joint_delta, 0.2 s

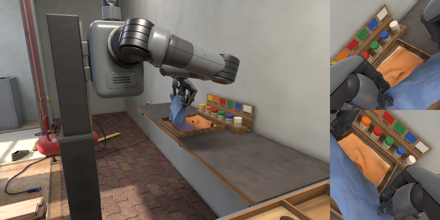R joints 70 24 -78 116 47 -93 102, 419 125 980, -23 2 -97, 97 5 -23, 0, tips 15 40 125, 24 54 125, 6 53 126, -14 43 56. L joints 78 107 -98 141 68 -44 46, 448 284 1001, -21 2 -98, -95 24 21, 0, tips 17 -38 124, 24 -51 125, 6 -49 125, -14 -43 56. Torso joints 711. Base. Camera -76 -822 1218, 36 90 -25, 93 -38 -1

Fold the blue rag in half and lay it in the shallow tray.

R497451490489498474543500t504526490i499488495m500488493r500500500 L487544493510528515433501t503476490i499514494m500510495r500500500 B500500500
